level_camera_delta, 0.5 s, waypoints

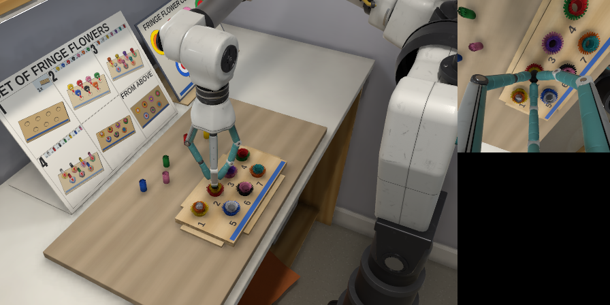R -29 676 697, 0 100 0, 88 0 -47, 11, tips 0 -12 199, 10 6 199, -11 6 199. Base. Camera 756, 0 66 75, 100 0 0

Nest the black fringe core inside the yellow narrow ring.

R501515500501500500489t500503499i496497498m504497498 B500500500
